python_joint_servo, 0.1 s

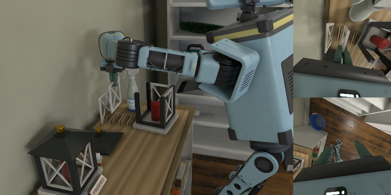R joints 47 117 -22 117 115 -88 44, 301 -503 339, 0 0 -100, -50 -87 0, 77. L joints 121 38 -109 73 103 -82 -33, 591 290 219, 1 -1 -100, -91 -41 -1, 5. Torso joints 468. Base. Camera -410 1116 783, 62 -65 -45, -74 -67 -5
right.servo_j([0.829, 2.048, -0.384, 2.042, 2.011, -1.528, 0.775])
right.gripper.move(0.077)
left.servo_j([2.119, 0.657, -1.909, 1.277, 1.803, -1.425, -0.571])
left.gripper.move(0.005)
torso.move(0.468)
base.move(0.000, 0.000, 0.000)

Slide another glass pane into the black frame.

right.servo_j([0.824, 2.045, -0.385, 2.042, 2.008, -1.526, 0.777])
left.servo_j([2.192, 0.684, -1.882, 1.348, 1.842, -1.490, -0.552])
left.gripper.move(0.000)
torso.move(0.469)
